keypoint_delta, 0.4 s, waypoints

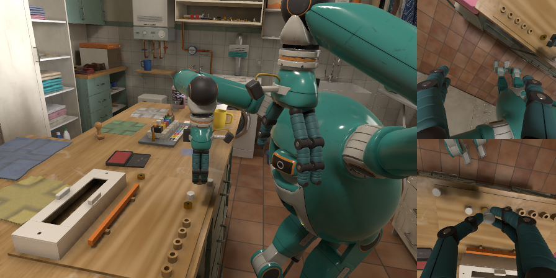R -7 367 661, 0 100 0, 3 0 -100, 11, tips 0 -13 144, 12 15 146, -12 16 146. L 138 193 432, 0 100 0, -31 0 95, 126, tips 0 75 145, 12 -74 147, -12 -74 147. Base. Camera 485, 2 36 93, 100 -5 0

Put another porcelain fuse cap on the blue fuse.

R473457594504500488493500510t500521489i500484494m500482493 L500500500500499501500499501 B500500500
